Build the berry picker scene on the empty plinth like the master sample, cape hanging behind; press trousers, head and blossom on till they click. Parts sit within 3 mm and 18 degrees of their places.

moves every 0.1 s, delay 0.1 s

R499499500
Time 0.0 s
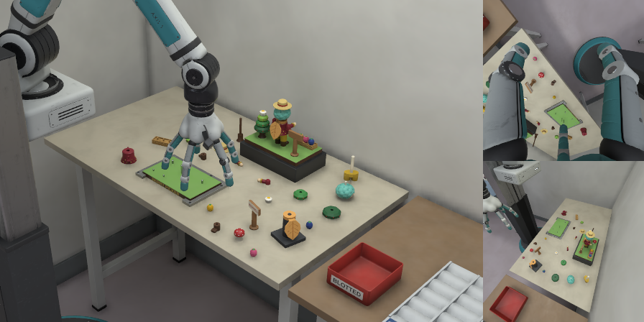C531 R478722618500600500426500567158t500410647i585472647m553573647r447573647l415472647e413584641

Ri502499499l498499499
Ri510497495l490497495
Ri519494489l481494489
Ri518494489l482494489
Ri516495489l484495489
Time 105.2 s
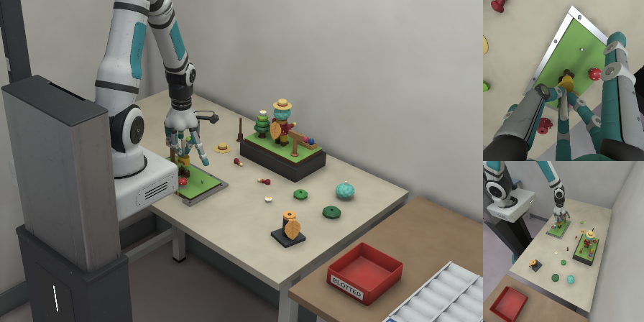C531 R458768717500600500410500456003t500490646i599468641m506508647r495507647l411471645e439620664

hold
hold
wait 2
R501499498
hold
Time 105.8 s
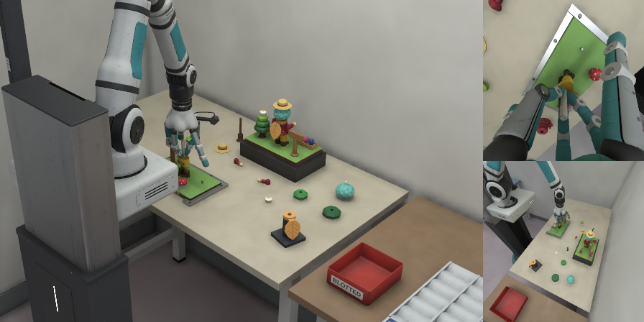C531 R458768717499600500410499456004t500490646i599468641m506508647r495507647l412471645e440620665

R501499499
hold
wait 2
R500499498
R500499498500498500500
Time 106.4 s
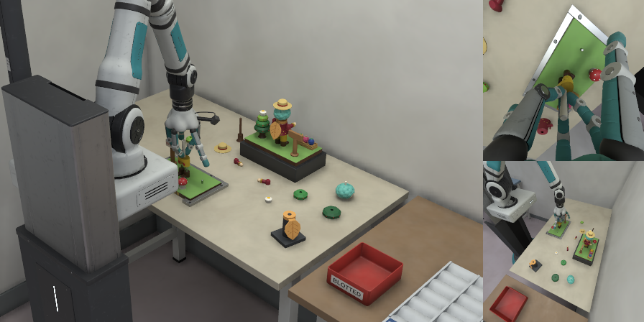C531 R458768717499600500410499456004t500490646i599468641m506508647r495507647l412471645e440620665

R500500498
R500502498
R500504499
R500503499
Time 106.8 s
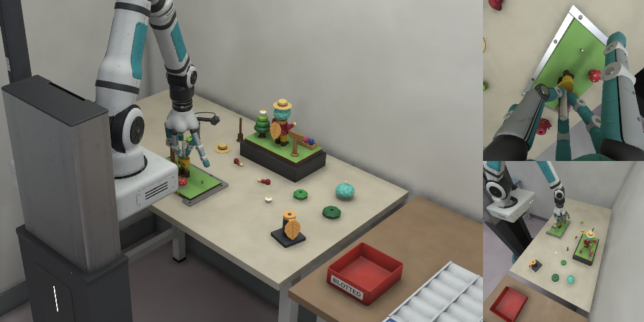C531 R458769717499600500411499454004t500490646i599468641m506508647r495507647l412471645e440621665

R500502499
R500501498
R500501498
R500502498
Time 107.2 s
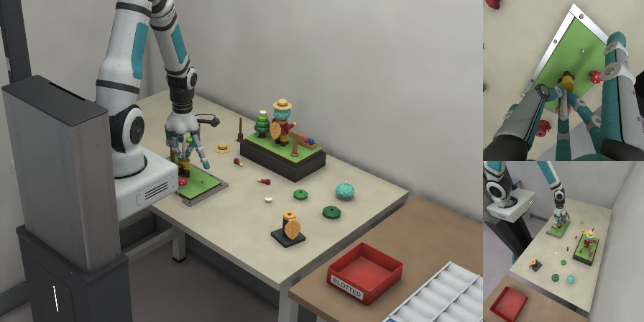C531 R458771717499600500411499454004t500490646i599468641m506508647r495507647l412471645e440621666

R500503499
R500503499
R500503499
R500503499
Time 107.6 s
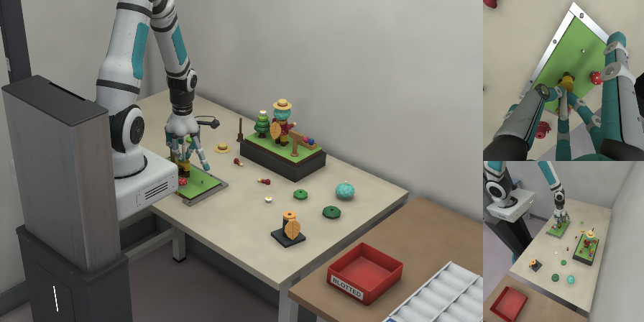C531 R458772717499600500411499454004t500490646i599468641m506508647r495507647l412471645e441622667

R500502499
hold
hold
R500501499t499524483m488481484r512480484l499500500
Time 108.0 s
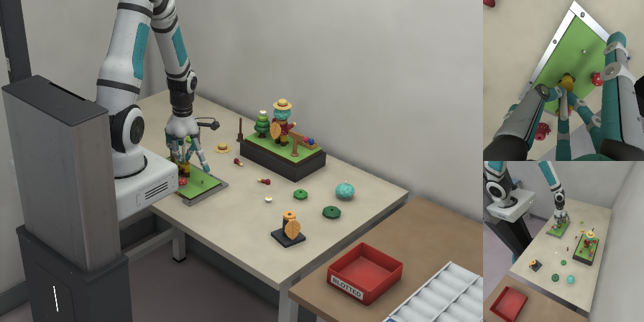C531 R458773717499600500411499454004t500490646i599468641m506508647r495507647l412471645e441622668

R500504499t499526481m487480483r513479482
R500506498t499527479m486478481r514477480
R500508498t499530475m484476478r516476478
R500510499t499533472m482474475r518474475
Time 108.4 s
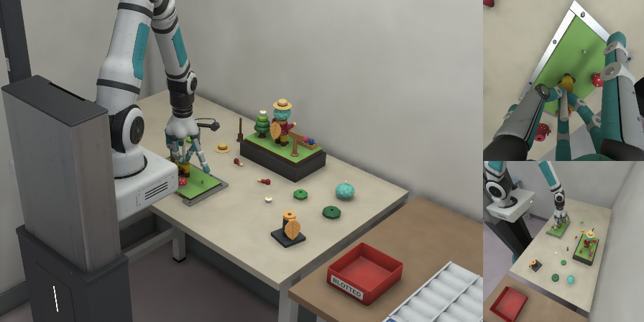C531 R458774717499600500411499454003t500490646i599468641m506508646r495506646l411471645e441623669

R500512499t500534470m480474474r520474473
R500513498500500500500
Rt500533471
hold
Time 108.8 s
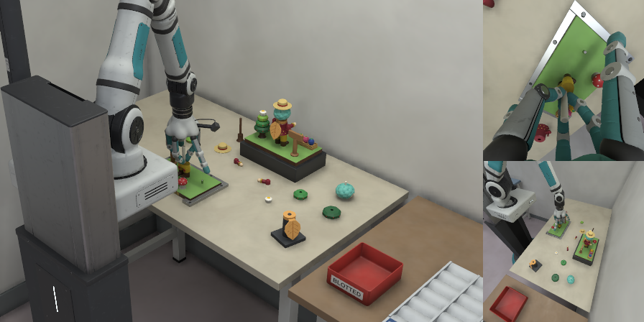C531 R458774717500600500411500454002t500491645i599468641m506508646r495506646l411471645e442623670

hold
R499505498t500519488m489485489r511486489
R499499498t500500501i501500500m500499500r500499500
R500499499t500500499m500501500r500501500
R500500499t500500499
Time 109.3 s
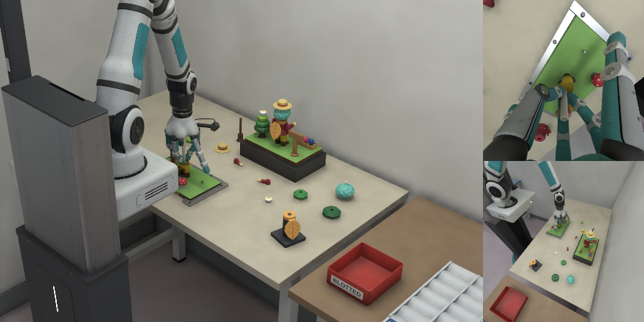C531 R458774717500600500411500454004t500489647i599468641m507508647r494507647l411471645e441623669

Rm500500499r500500499
Rt500500499i499500501m500500499
Rt500496499i500500501m502504499r497504499l498500499
R500498499t500490499i507498495m505508499r493509499l488496493
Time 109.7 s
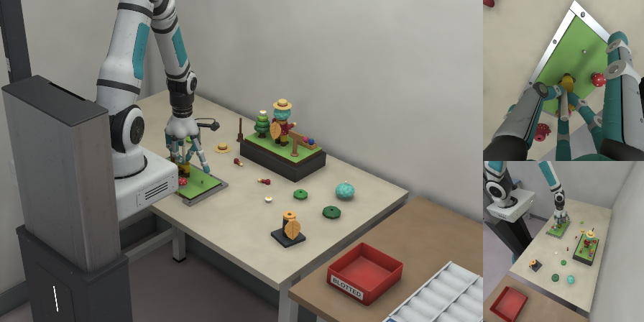C531 R458774717499600500411499454008t500488646i599468641m508510646r493508646l411471645e441623669

R500490499t500486500m507511500r491513500l485495491
R500480498t500487501i511497491m507510501r492512501l485495490
R500468498t500489501m507509501r493510501l488496491
R500458499t500490501i507498494m506509501r494509501l491497493
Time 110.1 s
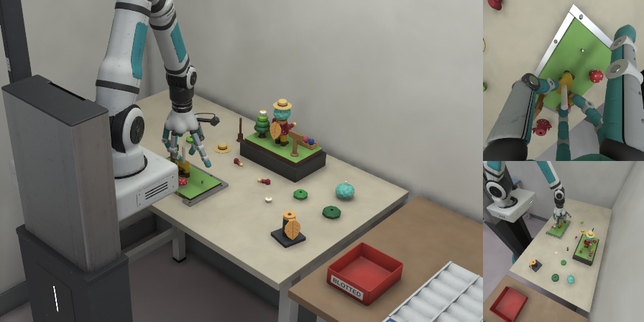C531 R458768717499600500411499454036t500473646i607466635m515521646r485520646l395466636e440621665

R501451500t500491500i504498497m506509500r494509500l494498495
R503450503500503500500i504498496m504506500r496506500l497499497
R513461517500513500500
R524475533499523500500l498499498
